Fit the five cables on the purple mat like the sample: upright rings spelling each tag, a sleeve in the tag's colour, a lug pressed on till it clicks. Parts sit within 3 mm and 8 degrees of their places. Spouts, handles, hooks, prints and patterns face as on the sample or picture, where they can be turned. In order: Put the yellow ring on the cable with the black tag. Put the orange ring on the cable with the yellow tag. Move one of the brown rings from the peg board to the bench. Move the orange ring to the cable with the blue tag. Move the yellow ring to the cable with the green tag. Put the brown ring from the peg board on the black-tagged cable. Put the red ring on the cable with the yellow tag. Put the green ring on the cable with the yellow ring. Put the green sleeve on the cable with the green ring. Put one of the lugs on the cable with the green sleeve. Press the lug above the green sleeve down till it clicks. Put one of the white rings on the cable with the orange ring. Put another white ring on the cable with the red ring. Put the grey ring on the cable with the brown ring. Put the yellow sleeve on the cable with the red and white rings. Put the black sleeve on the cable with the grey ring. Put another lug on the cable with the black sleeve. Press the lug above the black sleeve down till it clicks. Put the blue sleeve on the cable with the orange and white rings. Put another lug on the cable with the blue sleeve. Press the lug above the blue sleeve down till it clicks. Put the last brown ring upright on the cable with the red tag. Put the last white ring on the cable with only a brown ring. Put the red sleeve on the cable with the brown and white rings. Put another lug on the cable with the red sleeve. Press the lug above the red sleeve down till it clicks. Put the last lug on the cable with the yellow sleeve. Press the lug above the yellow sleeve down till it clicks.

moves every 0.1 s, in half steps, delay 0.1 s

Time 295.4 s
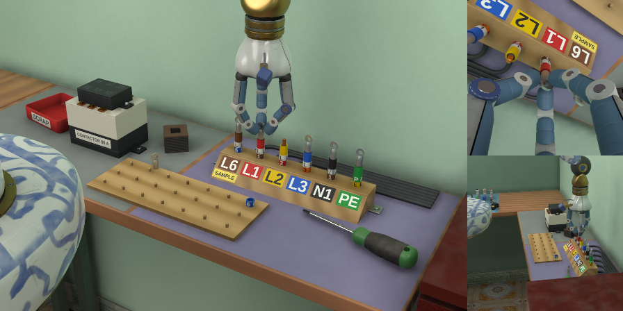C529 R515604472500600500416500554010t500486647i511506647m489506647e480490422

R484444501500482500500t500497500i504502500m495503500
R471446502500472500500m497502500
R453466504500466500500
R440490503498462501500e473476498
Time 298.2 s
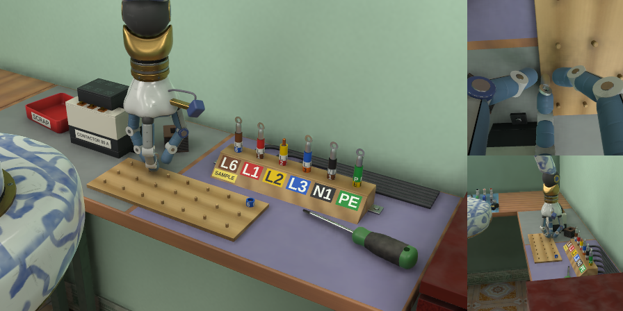C529 R471622474500600500409500458019t500482647i515508646m485509647e468490432

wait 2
Rt500506500i496498501m505497500
hold
Rt500506500i496498500m505497500
Rt500506500i494497500m505497500
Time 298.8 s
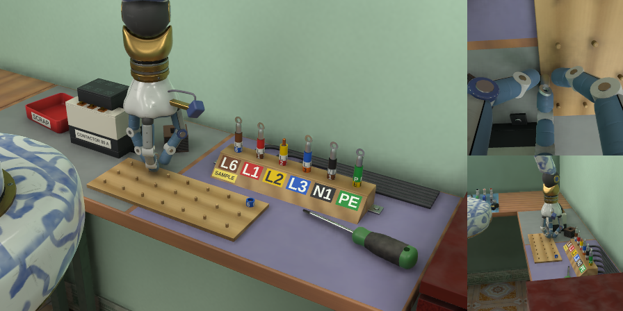C529 R471623474500600500409500458012t500486647i513507647m488507647e468490432

Rt500506500m505497500
Rt500502499i498499499m503498499
hold
R500498500
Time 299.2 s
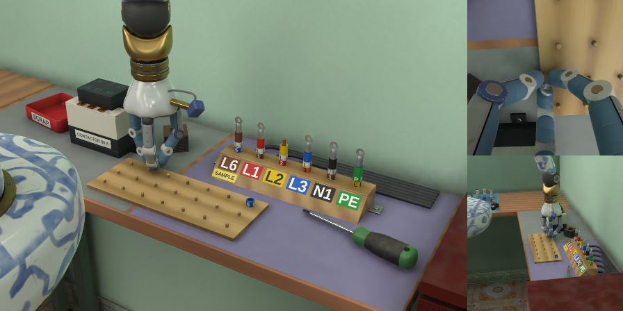C529 R471622474500600500409500458006t500490648i511506648m490506648e468490432

R500494500m502499498
R500488500
R506478498500502500500
R515462498500508500500
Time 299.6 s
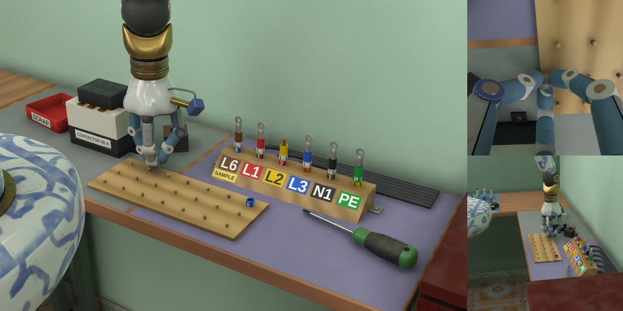C529 R471621474500600500409500458007t500489647i511506647m490506647e468490432

R530452495500520500500
R543452494500532500500
R554458492498538501500
R558464491498540501500
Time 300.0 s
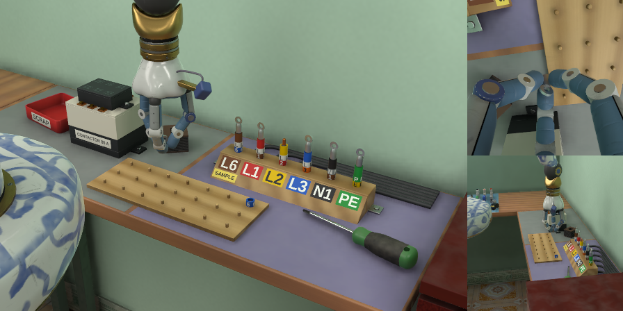C529 R477613473500600500405500470007t500489647i511506647m490506647e469484426

R560468490500540500500
R563470491500540500500
R565472490500540500500
R565476490500540500500
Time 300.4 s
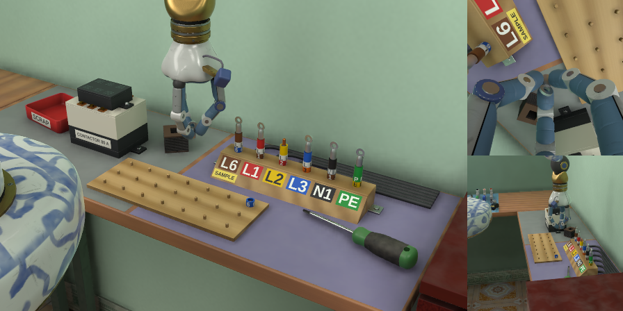C529 R489606471500600500400500498007t500489647i511506647m490506647e472482421

R565478490499542498500
R566480489499542498500
R566482491500540500500
R567486490500540500500
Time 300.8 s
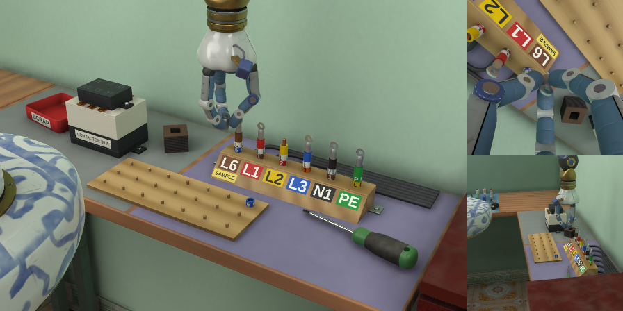C529 R503601469500600500404500528007t500489647i511506647m490506647e475482418

R569490489499540498500
R566496489499540498500
R560508490500534500500
R551522491502524499500
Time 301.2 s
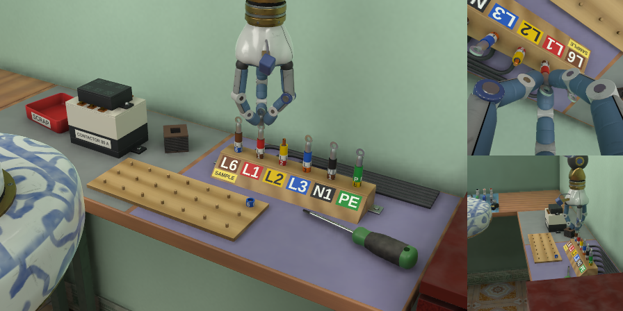C529 R517599467500600500416500554007t500489647i511506647m490506647e479485418

R533524496502514499500
R513512499
hold
hold
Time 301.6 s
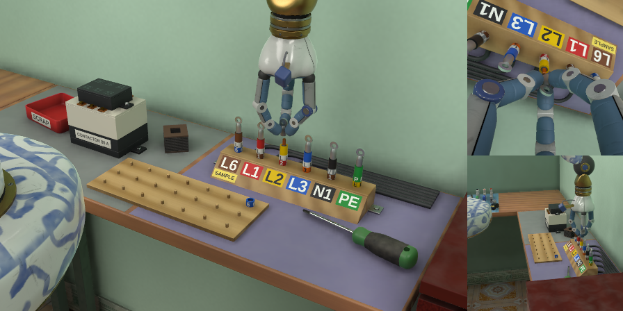C529 R524603466500600500423500564007t500489647i511506647m490506647e483490418

R499500498
R502502499
R503506498
R502510499
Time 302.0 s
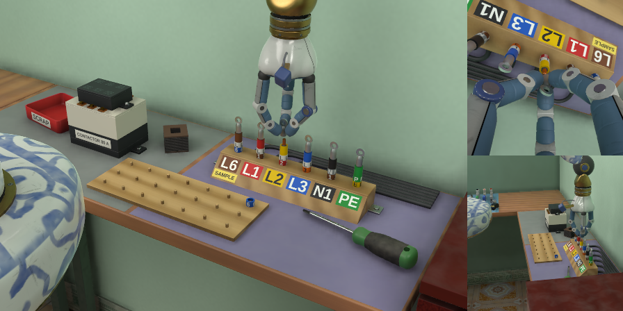C529 R524603466500600500423500564007t500489647i511506647m490506647e483490418

R500510500
R500512500
R500514500e498508511
R500512500e498506511
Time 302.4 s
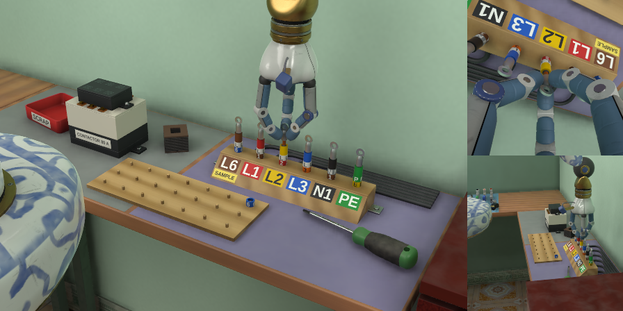C529 R525605466500600500423500564007t500489647i511506647m490506647e483491419

Re499504506
hold
R499500498
hold
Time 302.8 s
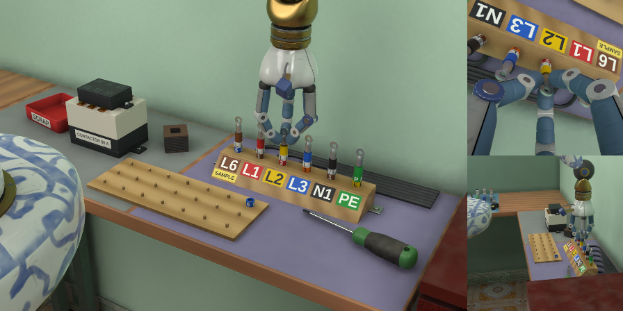C529 R525606466500600500423500564007t500489647i511506647m490506647e483492420

hold
Rt500501499i499499499m501499499
Rt500499500i500500501m501500500
Ri501501500m499500500
Rt500498500i502501500m498501500
Rt500498500i502501500m498501500
Rt500497500i503502500m497502500
Rt500495500i503502500m496502500
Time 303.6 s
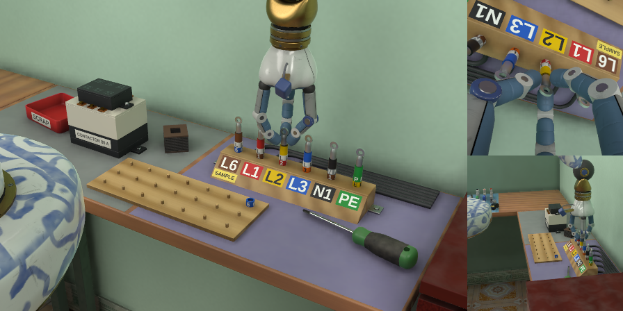C529 R524607466500600500423500564011t500487647i513507647m488507647e483492420

hold
hold
hold
R500498500
R500496500
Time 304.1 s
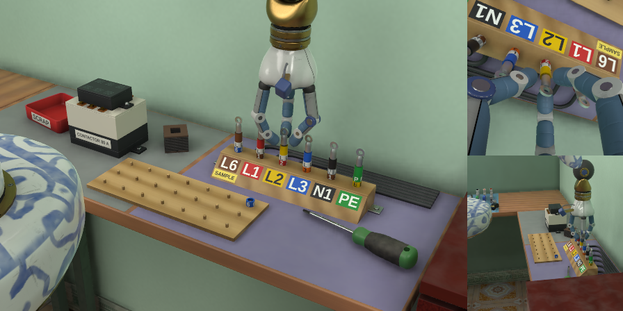C529 R524607466500600500423500564019t500482647i515509647m485509647e483492420

R500488500500496500500
R500476500500488500500
R500470500500484500500
R498470501500482500500
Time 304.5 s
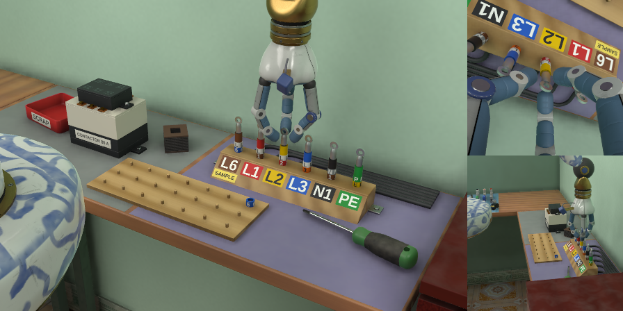C529 R524604466500600500421500561019t500482647i515509647m485509647e482490419

R498478501500484500500
hold
hold
hold
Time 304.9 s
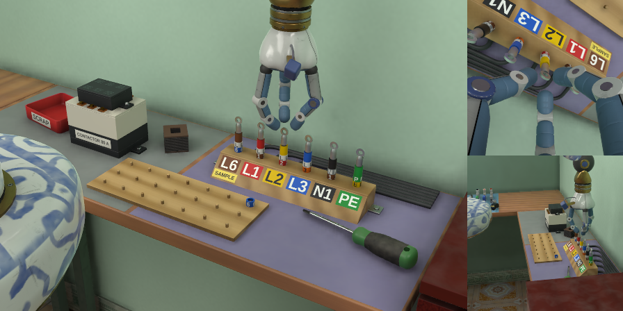C529 R524600466500600500415500553019t500482647i515509647m485509647e482488417

R500498500t500506500i495497500m505497500
hold
Rt500506500i495497500m506497500
Rt500506499i494497499m506497499
